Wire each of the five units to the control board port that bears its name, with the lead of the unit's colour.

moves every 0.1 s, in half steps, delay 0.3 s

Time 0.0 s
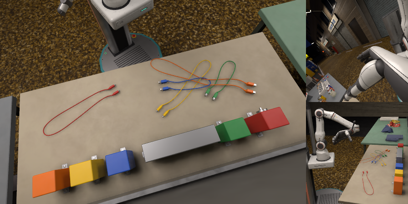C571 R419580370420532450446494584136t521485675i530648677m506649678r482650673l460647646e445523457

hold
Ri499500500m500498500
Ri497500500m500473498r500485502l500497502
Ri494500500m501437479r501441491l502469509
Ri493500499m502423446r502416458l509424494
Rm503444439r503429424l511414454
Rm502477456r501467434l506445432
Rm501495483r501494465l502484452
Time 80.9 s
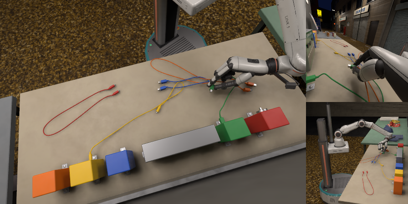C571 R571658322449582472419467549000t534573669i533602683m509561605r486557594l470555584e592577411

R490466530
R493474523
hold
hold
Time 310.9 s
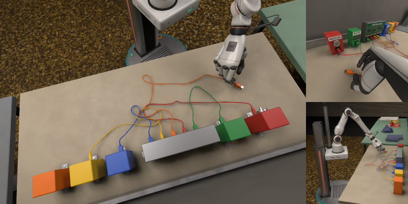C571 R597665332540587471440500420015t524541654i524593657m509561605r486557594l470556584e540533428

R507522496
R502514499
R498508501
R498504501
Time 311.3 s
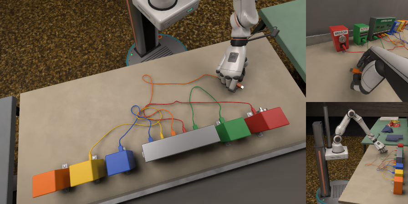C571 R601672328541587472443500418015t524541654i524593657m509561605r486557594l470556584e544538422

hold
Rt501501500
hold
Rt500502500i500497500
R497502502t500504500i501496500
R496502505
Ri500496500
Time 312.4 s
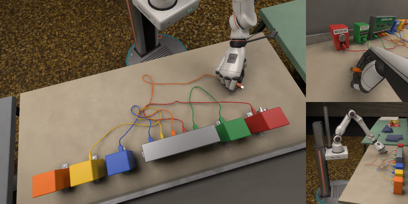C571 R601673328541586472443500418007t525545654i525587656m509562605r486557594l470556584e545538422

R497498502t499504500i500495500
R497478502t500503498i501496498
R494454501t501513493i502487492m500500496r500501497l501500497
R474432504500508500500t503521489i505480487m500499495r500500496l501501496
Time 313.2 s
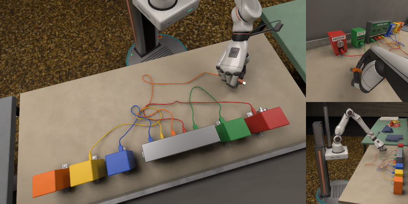C571 R597662329540586470439500421001t525549653i526581656m509561601r486557590l470556581e540534427

R405470502500534500500t503525487i505476485m500500496r499501496l500501497
R405480498500534500500m500500496r499501496l500501497
R408486496501536502500t504525487m500500496r499501496l500501497
R410492495501536502500m500501497r500501496l500501497
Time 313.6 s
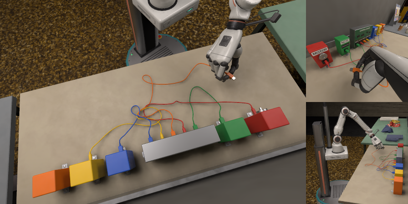C571 R578651330533586462424500436000t525550654i527581656m509561596r486557586l470557577e530528435

R409494493499536503500
R403496492499536503500m500502498r500502498l500501498
R405498491501534502500
R404500489501534502500
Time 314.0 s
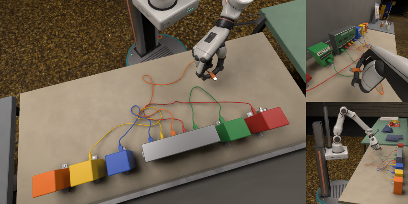C571 R555648328520586454408501461001t525550654i527582656m509562591r486558581l469559573e525526437

R401500488499532503500m500501499r499502499
R414500490498526501500
R428498493498520501500
R446498496499512503500
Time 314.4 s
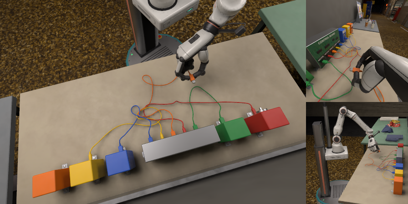C571 R536648325510587451402501481002t525550654i527582656m509563590r486560580l469560572e523527435

R460500496501508502500
R477500498t504523488i504477486
Rt503519491i503481489m500501498r500501498l500500499
Rt503515494i502485492l500501499
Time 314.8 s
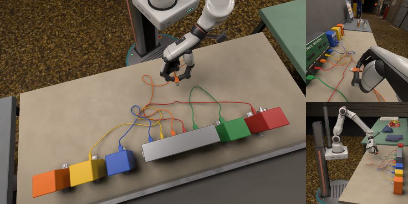C571 R521648324504587450400501494002t525550654i527582656m509564589r485561579l469560572e521527434

Rt502511496i501489494
Rl501500500
R498498501498500501500m500499501r500500501l501499501
hold
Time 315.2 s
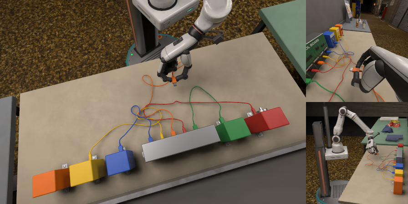C571 R520648323503587450400500495003t525549654i526582656m509565587r486562578l468561571e520527433

hold
hold
hold
hold
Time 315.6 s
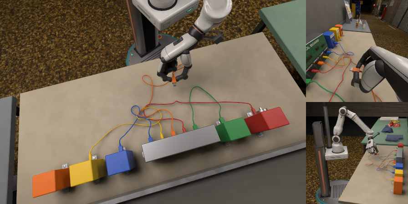C571 R519648323503586450400500495002t525549654i526582656m509564588r486561579l469560572e520527433

B498496500
B494489500
B490479500
B485469500
B480461499
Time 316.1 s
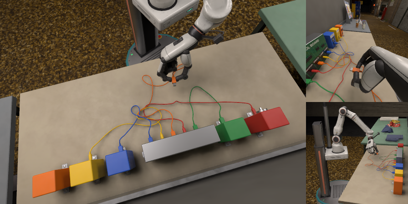C571 R519648323502586450400500495002t525549654i526582656m509564588r486561579l469560572e520527433

B477454499
B474448499
R497500499 B473445500
B471442500
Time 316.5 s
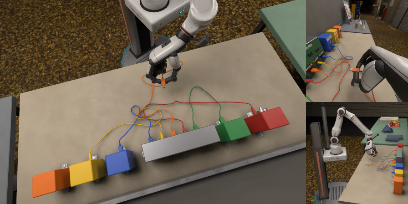C571 R502648320502586450400500495002t525549654i526582656m509564588r486561579l469560572e500527429

B472442499
B472443499
B473447499
B475451499
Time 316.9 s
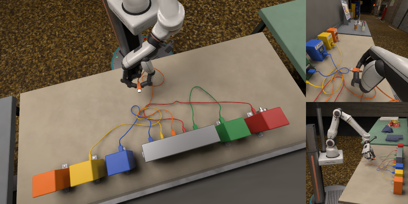C571 R475648315502586450400500495002t525549654i526582656m509564588r486561579l469560572e472527424

B479457499
B483464500
B486472500
B491483500
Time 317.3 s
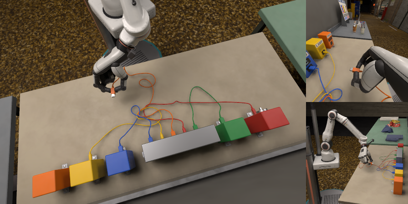C571 R448648311502586450400500495002t525549654i526582656m509564588r486561579l469560572e448527420

B496492500
hold
hold
hold
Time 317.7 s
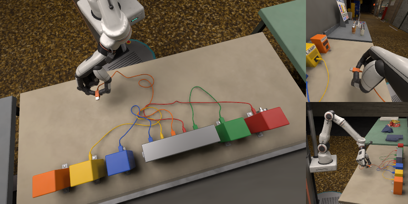C571 R437648309503586450400500495002t525549654i526582656m509564588r486561579l469560572e438527419

hold
R481502488
R462504472500498500500
R443508458500494500500
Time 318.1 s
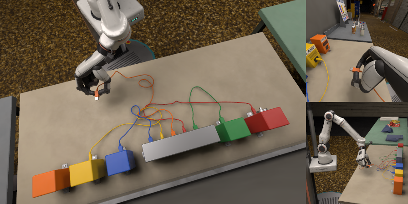C571 R437648309502586450400500495002t525549654i526582656m509564588r486561579l469560572e438527419

R431510449500492500500t503514494i503487493m500500501
R424512446500490500500t503517492i503484491
R425510443500490500500t503519491i503482490
R428510444498490501500t503522489i504480488
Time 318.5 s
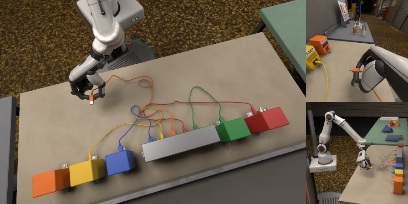C571 R428649302504587450400500492002t525549654i526581656m509564588r486561579l469560572e436528414

R430510440497490499500t503524487i505477486
R432514436497490499500t503525486i505476485
R437514433498490501500
R443516427498492501500
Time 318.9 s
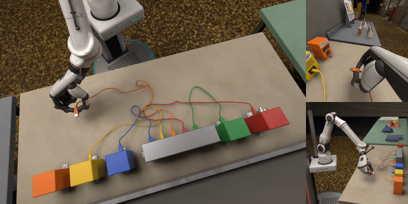C571 R414652290508587451401500485002t526549654i526581656m509564589r486561579l469560572e432530408

R452518426498492501500
R465518432
R479514440497498502500
R494510452
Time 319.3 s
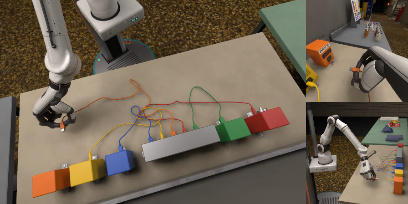C571 R398656273513587452403501477002t526550654i526581656m509564589r486561579l469560572e425538394

R503506467498500501500
R506502482
Rt503523488i504478486
Rt502519490i503481489m500501498r500501499l500500499
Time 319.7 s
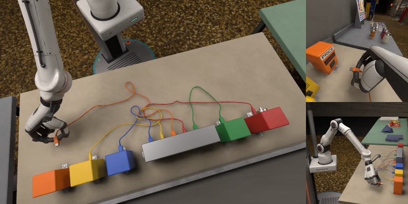C571 R394660260513587452403500474002t526550654i526581656m509564589r486561579l469560572e423545385

Rt502515493i503485492m500501497r499501497l500501498
Rt501511495i500489494r499501498l500501499
Rm500499500l501500500
R502496503i500489494r500500501l501499501
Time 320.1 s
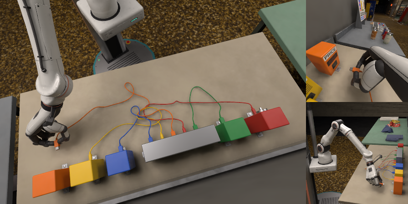C571 R395660259513587452403500474002t526550654i529581656m509565588r486562578l468560571e423545385

R503496505t502512495i503488494m500499502l501499502
Rt501511496i502489495r500499501
hold
R501498502t501511495i501489494
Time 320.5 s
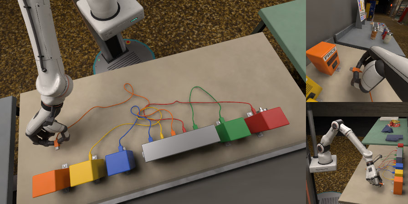C571 R395660259513587452403500474002t526549654i526581656m509564587r485562577l468560570e423545385

hold
R502500496
R501506483500502500500
R503514467500504500500
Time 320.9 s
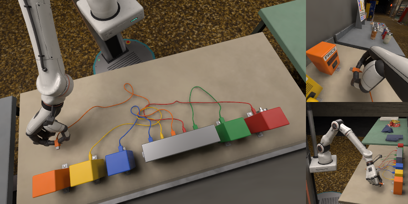C571 R395660259513587452403500474002t526549654i526581656m509564588r485561579l468560572e424545385

R507516451499506498500
R511514446499508498500
R512506450t502514494i503487493
R509500461498504501500t502517492i503484491
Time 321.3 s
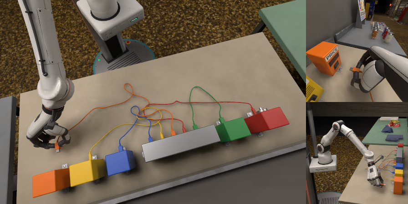C571 R396663254512587452403501476002t526549654i526581656m509564588r485561579l468560572e424550379

R506496472t502519491i504482490
R506496482t502522489i504480488
R503496493t502518492i501482490l501500500
Rt502514494i495486492m500501499r500501498l501501499
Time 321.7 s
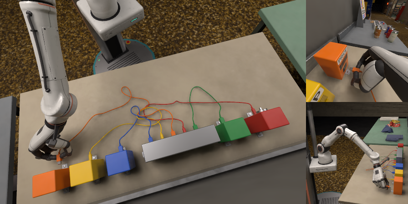C571 R398665244511587452402501480002t526549654i526581656m509564588r485561579l468560572e425557374

Rt502511495i500489494r500501499
Rl501500500
Rm500500501r500500501
R500496500499496498500
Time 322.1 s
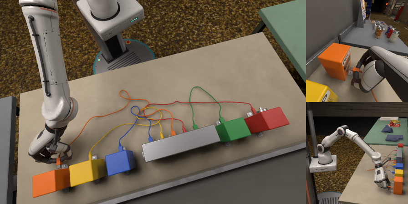C571 R399665241510587451402501481002t526549654i526581656m509564588r486562578l468560571e426558373

R501496497497492499500
R501496494498492501500
R503496493
R503496493
